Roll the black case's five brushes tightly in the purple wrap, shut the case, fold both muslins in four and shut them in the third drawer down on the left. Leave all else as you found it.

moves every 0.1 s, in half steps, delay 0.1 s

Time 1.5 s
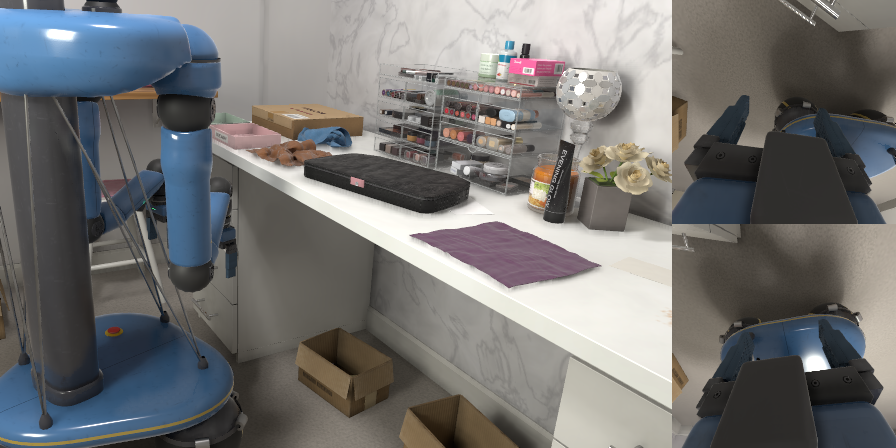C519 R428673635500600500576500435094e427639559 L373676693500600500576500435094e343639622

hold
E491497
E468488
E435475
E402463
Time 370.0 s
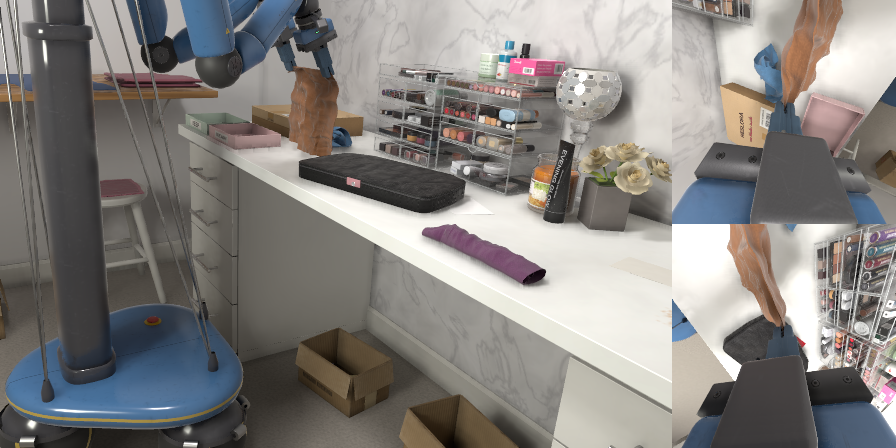C519 R499535645537590523577456547002e440527577 L472535689538590523423544453003e388529655

R503490502 L502490501
hold
hold
hold
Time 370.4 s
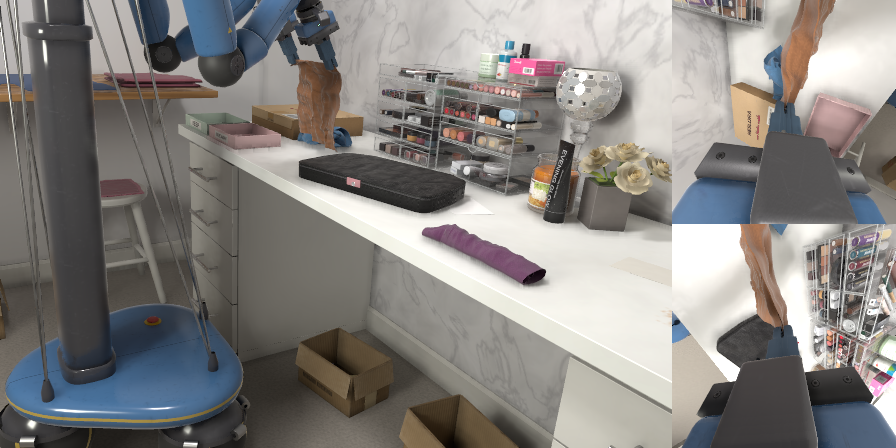C519 R500531646540588524576453546002e441527579 L473532689540588524425547454003e389529655

hold
hold
L500500500
hold
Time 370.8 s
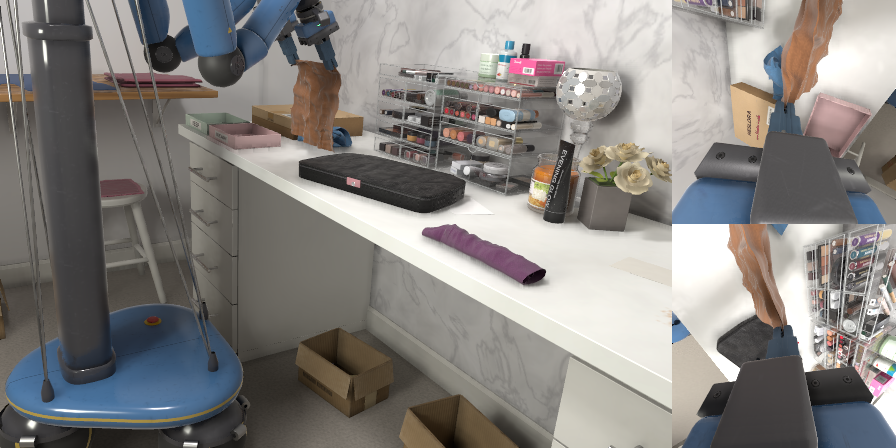C519 R500531646540588524576453546002e441527578 L473532689540588524425547454003e389529655

hold
hold
hold
hold
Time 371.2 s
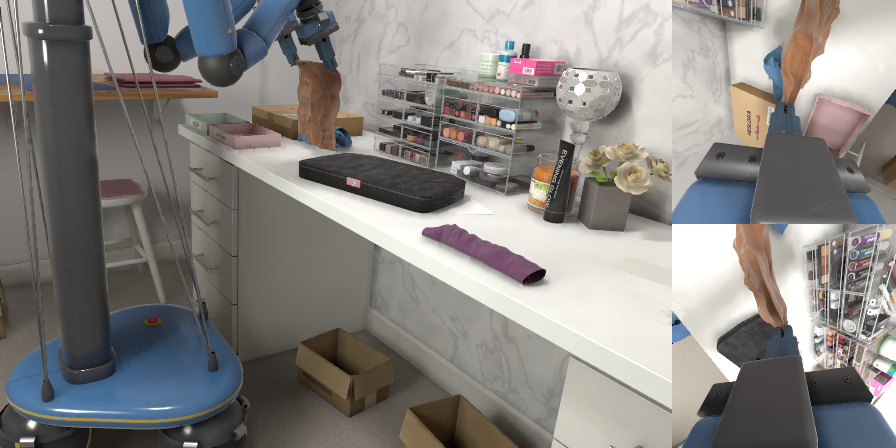C519 R500531646540589524576453546002e441527578 L473532689540588524425547454003e389529655

hold
hold
hold
hold
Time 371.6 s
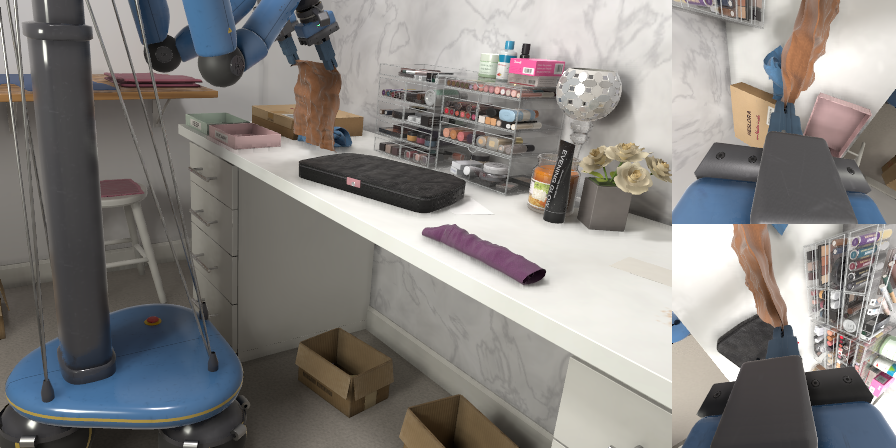C519 R500531646540589524576453546002e441527578 L473532689540588524425547454003e389529655

hold
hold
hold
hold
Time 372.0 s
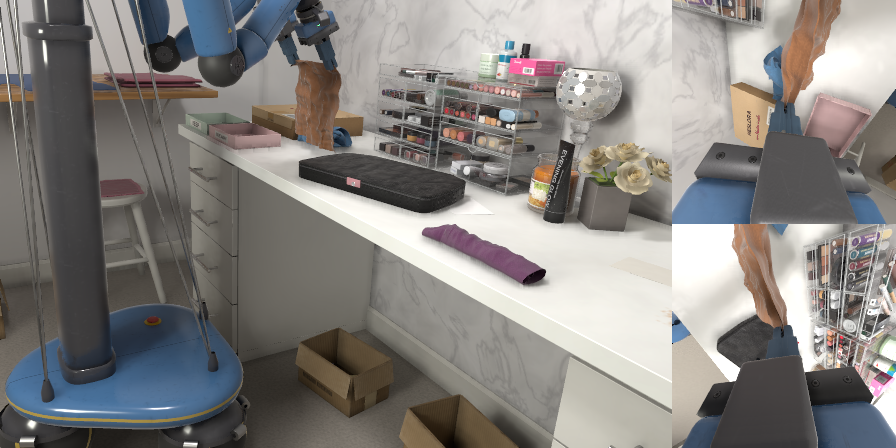C519 R500531646540589524576453546002e441527578 L473532689540588524425547454003e389529655

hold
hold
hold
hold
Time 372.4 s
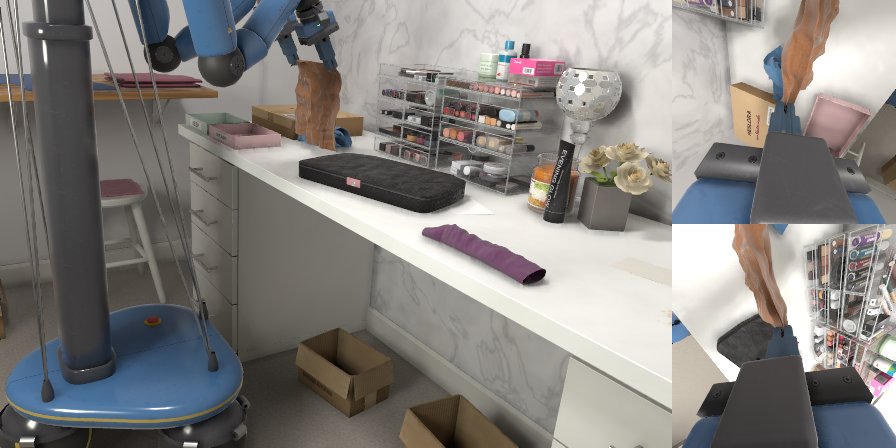C519 R500531646540589524576453546002e441527578 L473532689540588524425547454003e389529655

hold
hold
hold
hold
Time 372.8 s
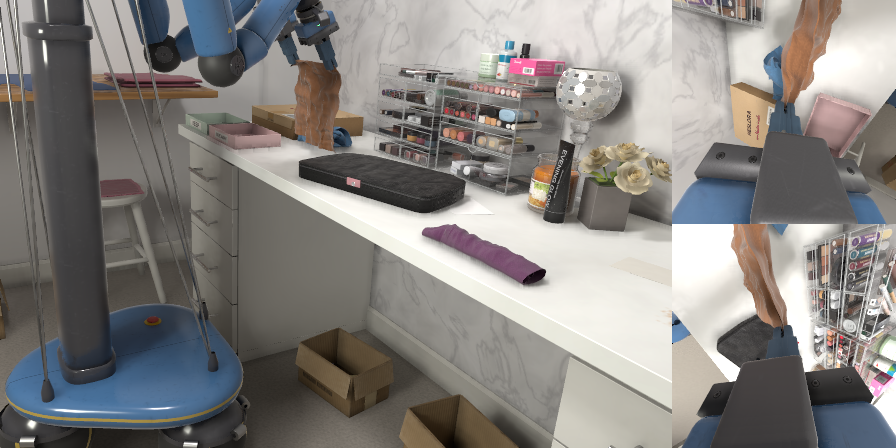C519 R500531646540589524576453546002e441527578 L473532689540588524425547454003e389529655

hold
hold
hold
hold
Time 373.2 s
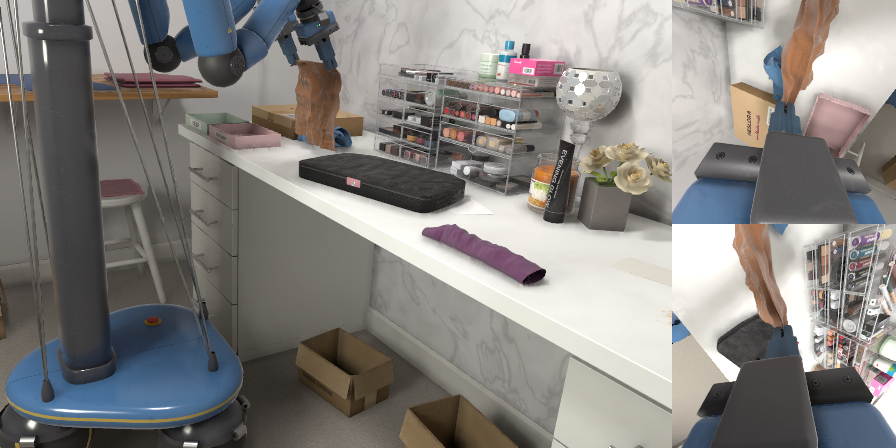C519 R500531646540589524576453546002e441527578 L473532689540588524425547454003e389529655

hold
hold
R494508494 L494506499
R489516491 L489512495
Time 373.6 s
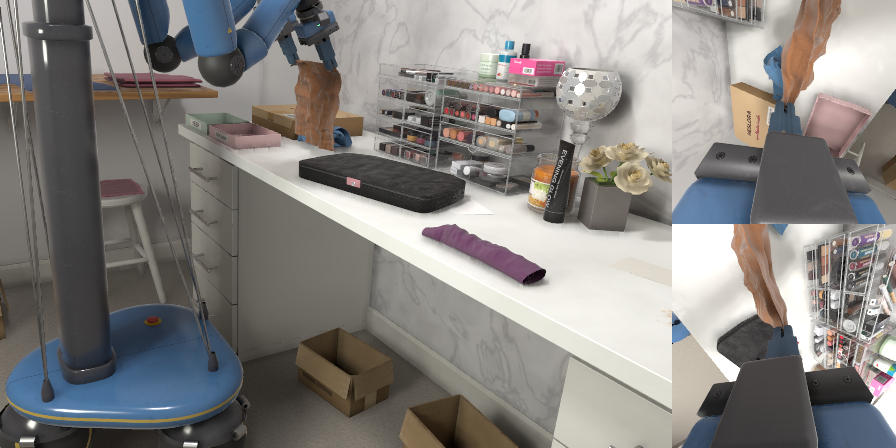C519 R500531646540589524576453546002e441527578 L473532689540588524425547454003e389529655

R487518490 L485514493
R487516487 L484516492
R486518489 L484518492501500503500
R483522490496500502500 L483520490500500504500
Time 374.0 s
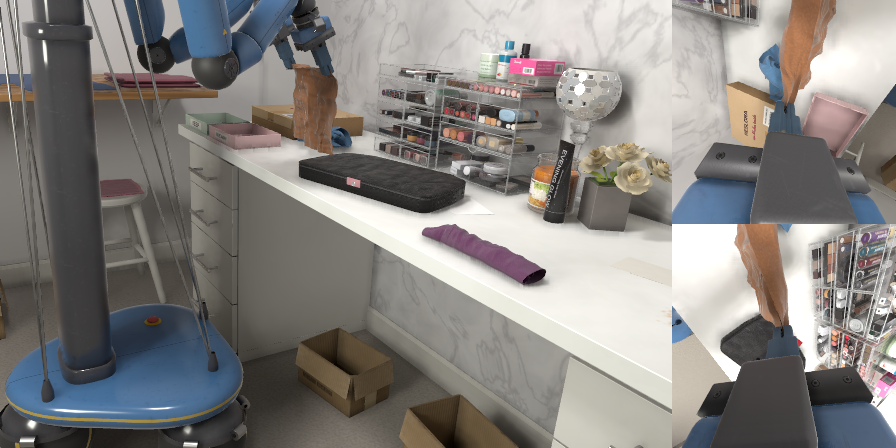C519 R497535644540588524576453546002e438528574 L470535688540588524425547454003e385529654

R483522490 L483522490498500503500
R483522490498500503500 L483522490498500503500
R483522490499500506500 L483522490497500505500
R483522490 L483522490
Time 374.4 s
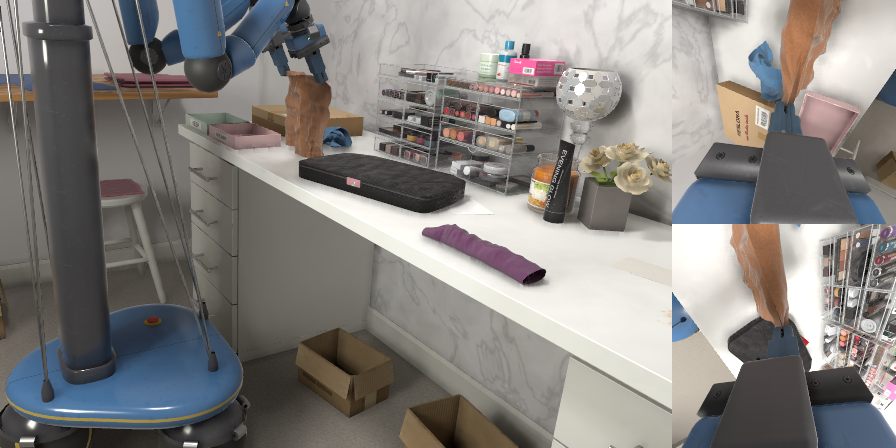C519 R494540641538590523577456547002e435529571 L467540686537590523423544453003e380530652

R484522488498500503500 L481522489498500503500
R483520490498500503500 L481520489498500503500
R483520490497500505500 L483520490498500503500
R481522489 L485520491498500503500
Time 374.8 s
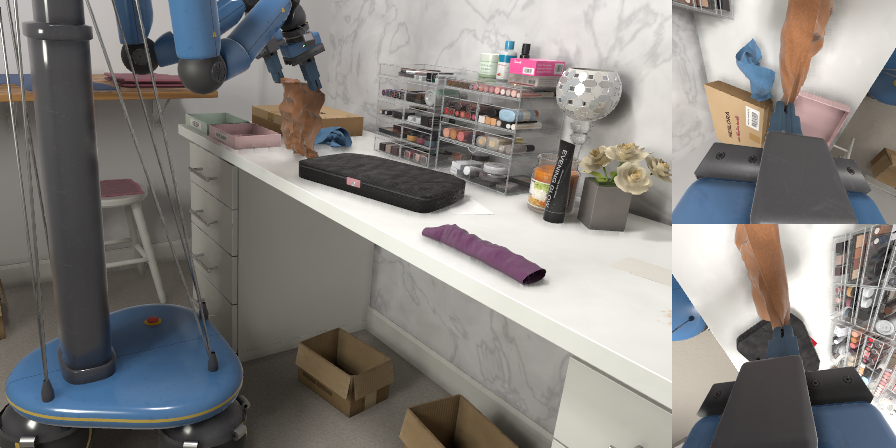C519 R490545639535591521578459547002e433530567 L463545684535591522422541453003e376531651

R483522490498500503500 L483522490497500505500
R483520490498500503500 L481522489497500505500
R483520490497500505500 L483520490498500503500
R483520490 L483520490498500503500
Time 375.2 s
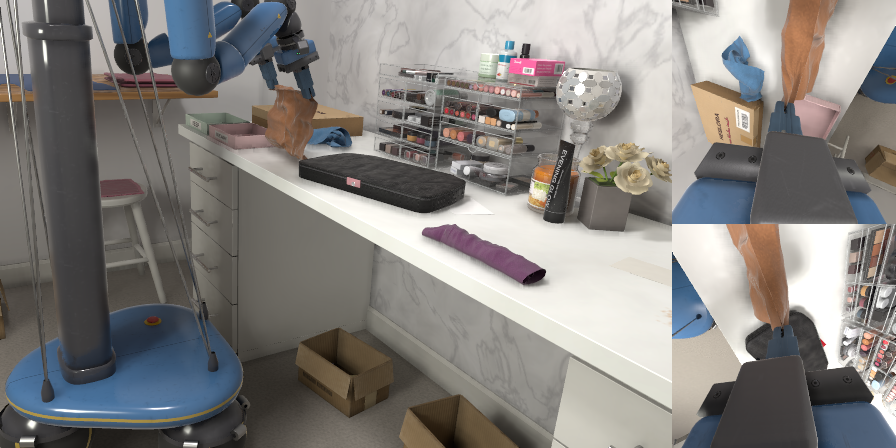C519 R486550637532593520579462548002e430530563 L459550681532593520421537452003e372531650

R483522490498500503500 L483522490498500503500
R482522487497500505500 L483522490498500503500
R482522487497500505500 L481522489497500505500
R481522489497500505500 L481522489496500507500
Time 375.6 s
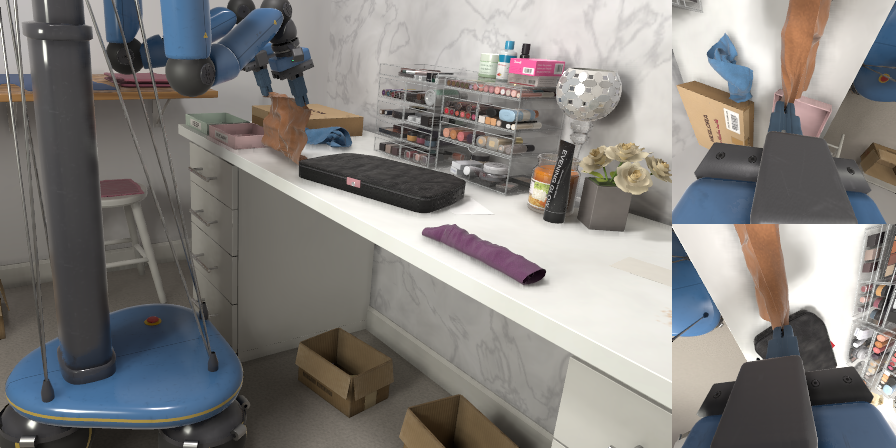C519 R482555634529594518580466549002e428531560 L455555679529594518420535451003e367531648

R483522490497500505500 L481522489496500507500
R483522490496500507500 L481524489497500505500
R481524489496500507500 L481524489497500505500
R481524489497500505500 L481522489496500507500
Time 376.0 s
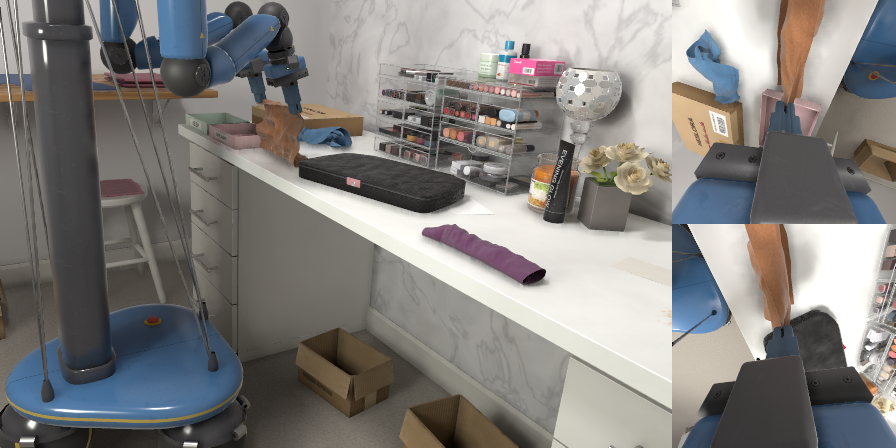C519 R478560632525596515582471550002e427531557 L451560677525596516418530450003e364530647

R483522490497500505500 L483522490496500507500
R483522490497500505500 L483522490497500505500
R483522490497500505500 L483520490497500505500
R483518490496500507500 L483518490497500505500
